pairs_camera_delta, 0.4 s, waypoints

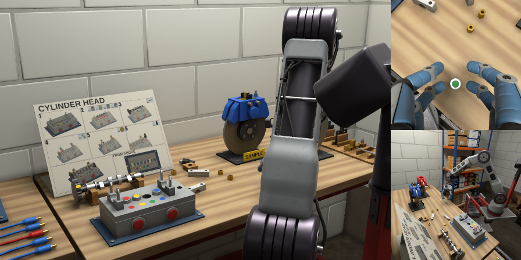R 226 118 1316, -47 78 42, 32 -29 90, 35, tips 18 -26 146, 18 25 147, -18 25 146, -18 -25 147. Base. Camera 591, -1 -95 -30

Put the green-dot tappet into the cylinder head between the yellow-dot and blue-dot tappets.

position x=+0 y=+31 z=+8 rotation rx=+0.1 ry=+0.0 rz=-0.2 grip=+1 thumb thumb_x=+0 thumb_y=+0 thumb_z=+0 index index_x=+0 index_y=+0 index_z=+0 middle middle_x=+0 middle_y=+0 middle_z=+0 ring ring_x=+0 ring_y=+0 ring_z=+0
